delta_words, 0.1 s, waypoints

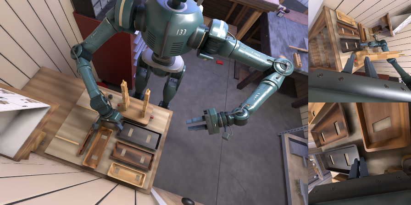R -98 794 210, 41 85 -32, -82 50 27, 5. L 241 605 180, -87 48 -7, -43 -70 57, 29. Base. Camera 828, 11 90 43, 99 -12 0

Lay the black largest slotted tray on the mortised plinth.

R left 2 up 51 away 4 tipaway 0 close 5 L right 0 tipaway 0 B500500500
